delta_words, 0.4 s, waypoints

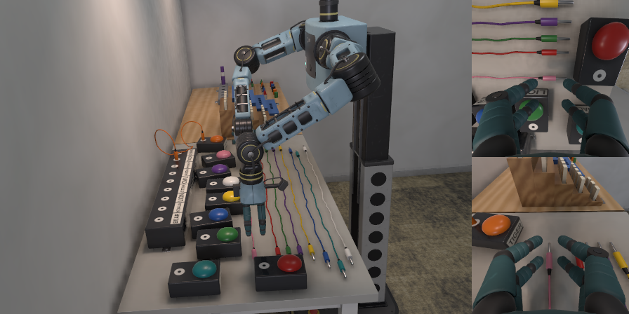R -13 635 1743, -1 52 85, 100 0 1, 22, tips 19 -19 131, 19 19 131, -19 19 131, -19 -19 131. L 3 603 983, 0 100 1, 1 1 -100, 37, tips 19 26 131, 19 -27 131, -19 -26 131, -19 26 131. Base. Camera 705, -3 38 92, 100 8 0

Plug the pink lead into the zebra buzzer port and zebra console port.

R left 1 down 4 away 2 tipaway 0 open 1t500500500i500501500m500500500r500500500 L left 1 down 3 away 1 tipaway 0 close 1t500500500i500500500m500500500r500500500 B500500500
